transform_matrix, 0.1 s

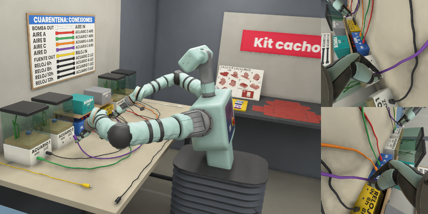R 642 -157 894, 59 -33 -74, 35 93 -13, 0, tips 13 32 104, 14 48 105, 6 38 53. L 642 236 894, 58 35 -74, -39 91 13, 0, tips 13 -31 104, 13 -47 106, 6 -38 53. Base. Camera -128 1346 1501, 30 -91 -30, -94 -33 7
right matrix: -0.726 0.353 0.590 0.642 0.184 0.926 -0.328 -0.157 -0.662 -0.129 -0.738 0.894; gripper: 0.000; thumb: 0.013 0.032 0.104; index: 0.014 0.048 0.105; middle: 0.006 0.038 0.053
left matrix: -0.721 -0.385 0.576 0.642 -0.209 0.914 0.349 0.236 -0.660 0.131 -0.740 0.894; gripper: 0.000; thumb: 0.013 -0.031 0.104; index: 0.013 -0.047 0.106; middle: 0.006 -0.038 0.053
base: 0.000 0.000 0.000

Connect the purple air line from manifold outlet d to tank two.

right matrix: -0.748 0.207 0.630 0.648 0.065 0.968 -0.241 -0.138 -0.660 -0.139 -0.738 0.892; thumb: 0.014 0.044 0.100; index: 0.016 0.034 0.100; middle: 0.005 0.038 0.053
left matrix: -0.748 -0.249 0.615 0.648 -0.096 0.958 0.270 0.220 -0.656 0.143 -0.741 0.890; thumb: 0.014 -0.041 0.101; index: 0.015 -0.035 0.101
